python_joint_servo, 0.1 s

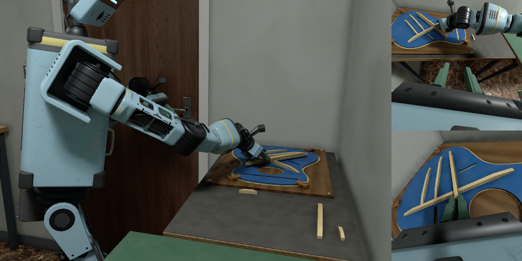R joints 65 5 -62 47 14 -37 -121, 723 -74 901, 80 13 -58, 3 -98 -18, 8. L joints 23 32 -12 137 58 -80 172, 390 137 1060, 47 -66 -58, -82 -57 -1, 36. Torso joints 511. Base. Camera -106 -1243 1360, 39 89 -24, 92 -40 0
right.servo_j([1.140, 0.094, -1.076, 0.813, 0.236, -0.644, -2.117])
right.gripper.move(0.008)
left.servo_j([0.404, 0.555, -0.206, 2.389, 1.019, -1.400, 3.001])
left.gripper.move(0.036)
torso.move(0.511)
base.move(0.000, 0.000, 0.000)

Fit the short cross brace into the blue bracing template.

right.servo_j([1.136, 0.092, -1.072, 0.800, 0.246, -0.623, -2.118])
right.gripper.move(0.000)
